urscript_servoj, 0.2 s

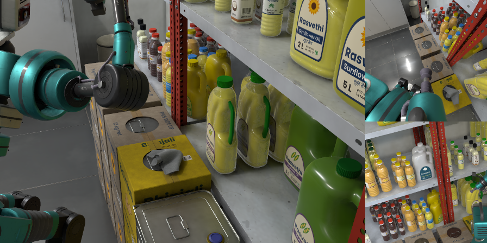R joints 90 112 5 118 -46 82 1, 254 -248 1152, 69 36 -63, 54 -84 11, 40. Torso joints 280. Camera -640 -924 1442, 78 37 -51, 43 -90 0
servoj([1.5778, 1.9497, 0.0854, 2.0641, -0.8002, 1.4258, 0.0098])
rq_move(0)
set_torso([0.280])

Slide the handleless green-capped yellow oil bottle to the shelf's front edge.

servoj([1.7240, 1.9145, -0.0599, 2.1304, -0.9095, 1.4235, 0.0934])
